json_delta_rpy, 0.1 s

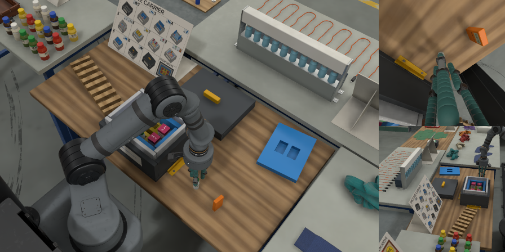R 466 -11 74, 0 0 -100, 0 -100 0, 30. Base. Camera -87 -429 1345, 45 38 -81, 66 -75 2

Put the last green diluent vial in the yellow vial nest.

{"arm": {"position": {"x": 0.3, "y": -0.1, "z": -6.6}}}
